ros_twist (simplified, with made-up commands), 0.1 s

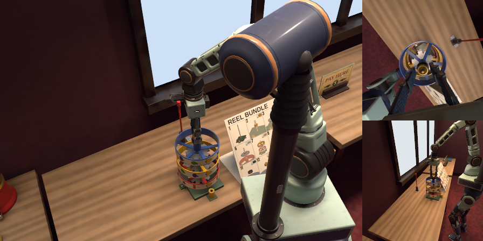R 325 275 274, 0 0 -100, 100 4 0, 45. Base. Camera -551 375 1166, 73 -4 -68, -13 -99 -7

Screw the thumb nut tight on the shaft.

twist: {linear: {x: 0.000, y: 0.000, z: 0.000}, angular: {x: 0.00, y: 0.00, z: 2.01}}
gripper: {position: 0.045}
cmd_vel: {linear: {x: 0.000, y: 0.000}, angular: {z: 0.00}}
